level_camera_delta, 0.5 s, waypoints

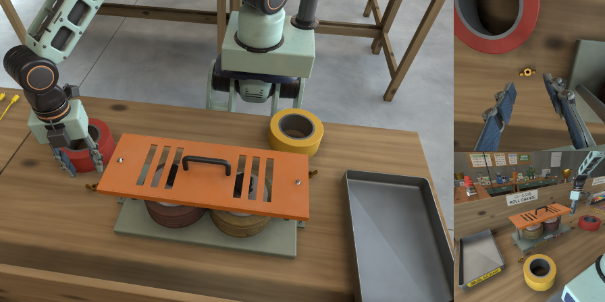R -338 628 461, -1 100 -1, 98 1 22, 51. Base. Camera 729, 1 77 63, 100 -1 0

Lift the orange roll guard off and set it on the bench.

R563379487500449500483 B500500500
